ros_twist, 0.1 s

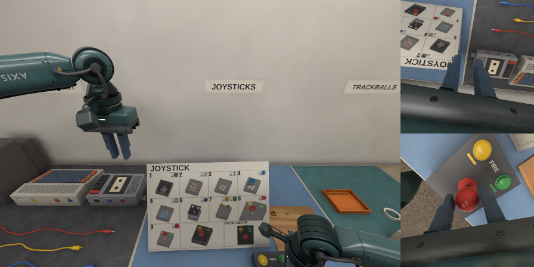R 284 -227 88, 0 1 -100, 90 -44 -1, 41. L 442 203 379, 0 1 -100, 9 100 1, 21. Base. Camera 119 0 630, 86 0 -51, 0 -100 0

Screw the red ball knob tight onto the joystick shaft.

right_twist: {linear: {x: 0.000, y: 0.000, z: 0.000}, angular: {x: -0.01, y: -0.05, z: 2.08}}
right_gripper: {position: 0.041}
left_twist: {linear: {x: 0.000, y: 0.000, z: 0.000}, angular: {x: 0.00, y: 0.00, z: 0.00}}
left_gripper: {position: 0.021}
cmd_vel: {linear: {x: 0.000, y: 0.000}, angular: {z: 0.00}}
